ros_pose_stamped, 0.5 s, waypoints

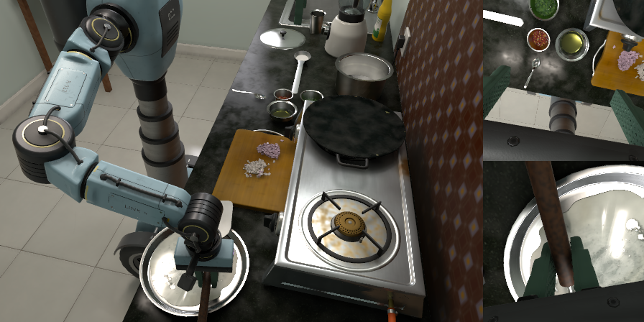R 372 -585 41, 1 -5 -100, -99 -17 0, 17. L 457 104 359, 0 0 -100, 0 -100 0, 110. Camera 529 -942 774, -16 70 -70, 97 23 0
right_pose: {position: {x: 0.3721, y: -0.5848, z: 0.0414}, orientation: {x: 0.765, y: -0.643, z: 0.019, w: 0.016}}
right_gripper: {position: 0.0170}
left_pose: {position: {x: 0.4571, y: 0.1038, z: 0.3586}, orientation: {x: 1.000, y: 0.000, z: 0.000, w: 0.000}}
left_gripper: {position: 0.1100}

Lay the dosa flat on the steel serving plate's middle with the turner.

right_pose: {position: {x: 0.3719, y: -0.5846, z: 0.0222}, orientation: {x: 0.764, y: -0.644, z: 0.020, w: 0.016}}
right_gripper: {position: 0.0002}
left_pose: {position: {x: 0.4570, y: 0.1041, z: 0.3585}, orientation: {x: 1.000, y: 0.000, z: 0.000, w: 0.000}}
